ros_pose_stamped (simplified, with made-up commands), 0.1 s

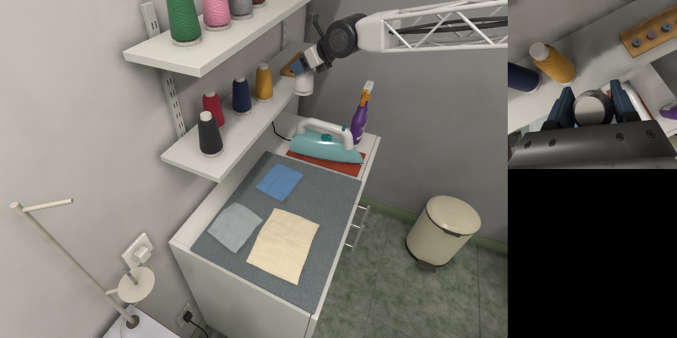R -2 -1007 445, -1 -77 -64, -100 2 0, 51. Camera 691 -476 825, -47 -54 -69, -73 69 -4
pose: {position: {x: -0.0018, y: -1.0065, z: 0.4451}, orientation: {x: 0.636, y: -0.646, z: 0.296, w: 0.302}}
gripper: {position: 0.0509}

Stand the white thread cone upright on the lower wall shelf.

pose: {position: {x: -0.0180, y: -1.0485, z: 0.4412}, orientation: {x: 0.630, y: -0.652, z: 0.293, w: 0.304}}
gripper: {position: 0.0420}
